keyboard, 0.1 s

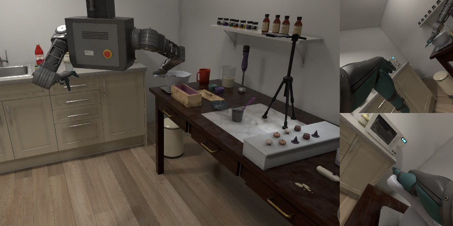R -70 657 2323, 3 93 37, -25 -35 90, 0, tips 64 98 77, 23 47 57, 5 45 55, -11 37 73. L -668 576 1949, 20 77 61, -33 64 -69, 96, tips 15 12 123, 21 -106 124, 4 -106 125, -13 -107 122. Base. Camera 1576, 0 38 93, 100 -1 0

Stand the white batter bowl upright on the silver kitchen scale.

R> f2
